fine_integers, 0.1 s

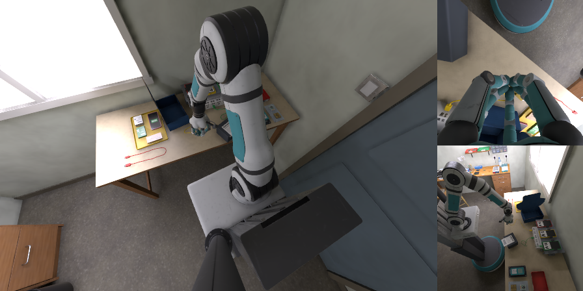R 461 47 966, -8 8 -99, 37 93 4, 10, tips 0 -13 145, 9 -3 144, 8 10 145, -9 10 145, -10 -4 144. Base. Camera -1 159 1692, 42 -21 -89, -44 -90 0
46113,4691,96576,-5787,-29903,-956,997,0,-1343,14525,882,-341,14397,769,970,14513,-858,995,14492,-1008,-360,14397,0,0,0

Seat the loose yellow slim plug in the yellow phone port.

47423,2015,97095,-8251,-29421,-1443,0,0,-1125,14417,651,-256,14278,483,706,14318,-578,737,14289,-891,-274,14307,2,11,-1
